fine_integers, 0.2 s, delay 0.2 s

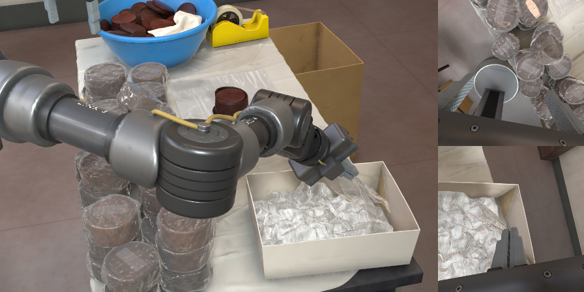R 490 -680 894, 65 -31 -70, 46 -57 68, 1. L 454 -57 1079, 0 0 -100, 0 -100 0, 110. Camera -423 -1016 1617, 68 47 -57, 54 -84 -4
49026,-67968,89415,22577,9635,6872,82,45362,-5703,107886,-31411,8,6,11000

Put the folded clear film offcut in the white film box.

46946,-65429,86638,23451,9780,6651,46,45353,-5731,107883,-31413,13,4,11000
